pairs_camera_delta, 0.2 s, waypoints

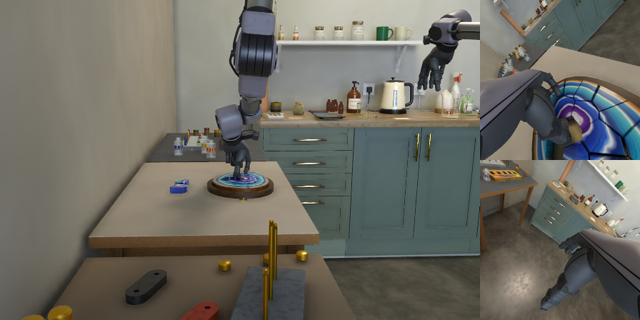R 635 -245 1548, 0 98 20, -4 -20 98, 96, tips 15 -12 123, 26 105 124, 5 106 125, -16 106 122, -40 102 103. L 4 51 1486, 0 98 21, -22 20 -95, 30, tips 15 -15 109, 24 -77 109, 5 -43 70, -11 -41 61, -27 -38 56. Base. Camera 375, 0 -98 -20

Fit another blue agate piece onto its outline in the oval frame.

R: position x=+0 y=+0 z=+0 | L: position x=-1 y=-6 z=-2 rotation rx=+0.0 ry=-0.5 rz=-0.1 grip=+1 thumb thumb_x=+0 thumb_y=+0 thumb_z=+0 index index_x=+0 index_y=-1 index_z=+0 middle middle_x=+0 middle_y=-1 middle_z=+4 ring ring_x=+0 ring_y=+1 ring_z=+5 little little_x=+0 little_y=+0 little_z=+3 | base forward=+0 left=+0 turn_left=+0.0
